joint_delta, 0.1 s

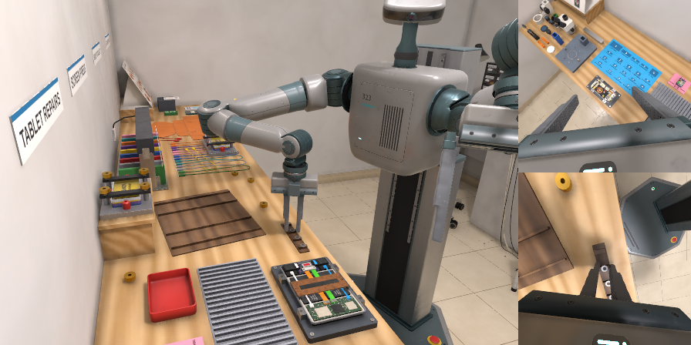R joints 79 25 -95 131 -104 90 58, 398 -57 774, 0 0 -100, -76 65 0, 23. L joints -12 123 18 109 -84 69 -117, 576 540 1103, 41 25 -88, 52 -85 0, 128. Torso joints 610. Base. Camera 1042 697 1361, -53 -76 -39, -82 57 1

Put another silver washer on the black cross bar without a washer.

R500500500499501500499485 B500500500
